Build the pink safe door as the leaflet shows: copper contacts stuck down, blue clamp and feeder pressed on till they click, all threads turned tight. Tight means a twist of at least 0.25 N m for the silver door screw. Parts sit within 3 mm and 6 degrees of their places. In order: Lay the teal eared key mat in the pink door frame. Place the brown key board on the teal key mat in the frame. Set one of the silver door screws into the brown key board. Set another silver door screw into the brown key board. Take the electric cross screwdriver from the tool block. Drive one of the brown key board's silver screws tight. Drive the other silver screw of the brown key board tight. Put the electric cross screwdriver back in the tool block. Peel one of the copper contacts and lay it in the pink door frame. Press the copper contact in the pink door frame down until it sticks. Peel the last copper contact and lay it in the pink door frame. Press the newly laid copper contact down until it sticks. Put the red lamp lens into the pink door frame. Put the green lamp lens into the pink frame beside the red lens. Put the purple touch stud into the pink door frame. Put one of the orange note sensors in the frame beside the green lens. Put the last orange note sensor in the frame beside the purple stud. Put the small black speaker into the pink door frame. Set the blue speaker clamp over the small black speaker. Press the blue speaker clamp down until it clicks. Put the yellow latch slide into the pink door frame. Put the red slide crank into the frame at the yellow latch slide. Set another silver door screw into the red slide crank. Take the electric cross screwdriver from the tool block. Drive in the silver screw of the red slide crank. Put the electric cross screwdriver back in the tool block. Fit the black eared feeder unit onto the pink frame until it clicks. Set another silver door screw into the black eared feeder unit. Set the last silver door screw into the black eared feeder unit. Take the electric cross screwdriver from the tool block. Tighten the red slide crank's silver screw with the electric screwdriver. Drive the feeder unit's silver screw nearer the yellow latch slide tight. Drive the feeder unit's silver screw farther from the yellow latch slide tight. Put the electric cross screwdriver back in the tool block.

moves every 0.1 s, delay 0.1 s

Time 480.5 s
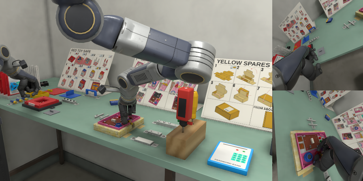C516 R488605480502600494484506598006t518531607i519559609m507545566r490542558l479541553e538529398 L382583504500600500457500410003t518467606i518440607m507457574r490460566l478461560e369577420

R499501499
hold
R500500499500501500500
Rt500502498i500495497
Rt500502499i500496498
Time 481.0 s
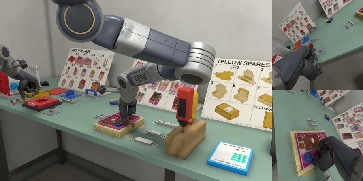C516 R488606480502600494485506599006t518531607i518559608m507545566r490542558l479541553e538530398 L382583504500600500457500410003t518467606i518440607m507457574r490460566l478461560e369577420

hold
hold
Rr500500501
hold
hold
hold
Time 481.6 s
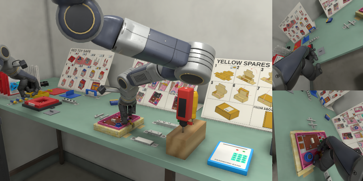C516 R488606480502600494485506599005t518531607i518559608m507545566r490542559l479541553e538530398 L382583504500600500457500410003t518467606i518440607m507457574r490460566l478461560e369577420

R500500499t500501499i501498499
Rt499500500i500499500
Rt500498500i500502500
Rt500497500i499503500
Rt500497500
hold
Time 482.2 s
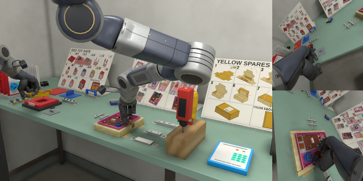C516 R488606480502600494485506599008t518529607i518561608m507545566r490542559l479541553e538530398 L382583504500600500457500410003t518467606i518440607m507457574r490460566l478461560e369577420

Ri500502500
Rt500498501
hold
Rt500498501
hold
hold
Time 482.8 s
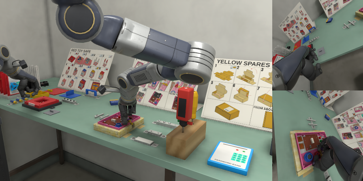C516 R488606480502600494485506599010t518528607i518563608m507545566r490542559l479541553e538529398 L382583504500600500457500410003t518467606i518440607m507457574r490460566l478461560e369577420

R499498499t500498500
R499495499
R499491500t500499500i500501500m500500501l500500501e503492502
R500486500t500503500m500499504r500499503l500499502
R499480499m500499505r500498503l500499504
